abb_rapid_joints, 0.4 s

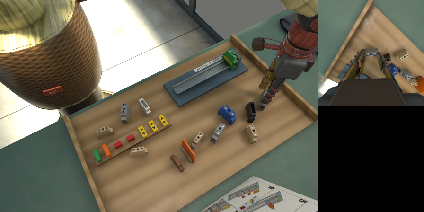R joints -54 54 16 54 1 55 2, 490 628 77, 0 1 -100, 77 -63 -1, 37. Torso joints 261. Camera 738 235 644, -48 12 -87, 33 94 -5
MoveAbsJ [-53.6,53.8,16.3,54.4,0.6,54.7,2.4], vmax, fine, tool0;
g_MoveTo 37.3;
Set_torso [260.8];

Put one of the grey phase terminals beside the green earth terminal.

MoveAbsJ [-54.9,46.2,17.4,60.1,0.0,55.6,1.1], vmax, fine, tool0;
g_MoveTo 27.0;
